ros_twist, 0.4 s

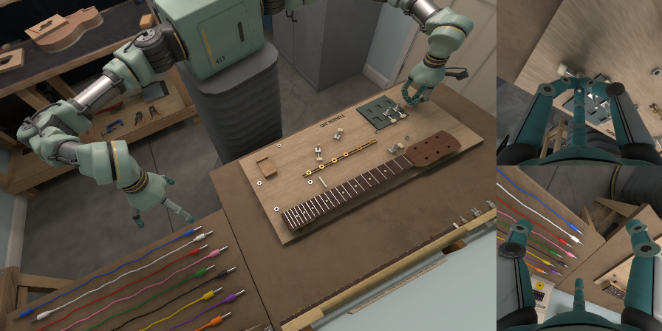R 419 -422 167, 1 0 -100, 0 100 0, 142, tips 0 -82 147, 71 41 147, -71 41 147. L 516 471 58, 0 0 -100, 90 -43 0, 4, tips 0 11 147, 8 -4 147, -9 -5 146. Base. Camera 795 -282 739, -51 17 -84, 53 83 -16

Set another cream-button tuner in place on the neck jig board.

right_twist: {linear: {x: 0.000, y: 0.000, z: 0.000}, angular: {x: 0.00, y: 0.00, z: 0.00}}
right_gripper: {position: 0.142}
right_thumb: {thumb_x: 0.000, thumb_y: 0.000, thumb_z: 0.000}
right_index: {index_x: 0.000, index_y: 0.000, index_z: 0.000}
right_middle: {middle_x: 0.000, middle_y: 0.000, middle_z: 0.000}
left_twist: {linear: {x: -0.034, y: -0.050, z: 0.103}, angular: {x: 0.15, y: -0.10, z: 0.82}}
left_gripper: {position: 0.000}
left_thumb: {thumb_x: 0.000, thumb_y: 0.000, thumb_z: 0.000}
left_index: {index_x: 0.000, index_y: 0.000, index_z: 0.000}
left_middle: {middle_x: 0.000, middle_y: 0.000, middle_z: 0.000}
cmd_vel: {linear: {x: 0.000, y: 0.000}, angular: {z: 0.000}}
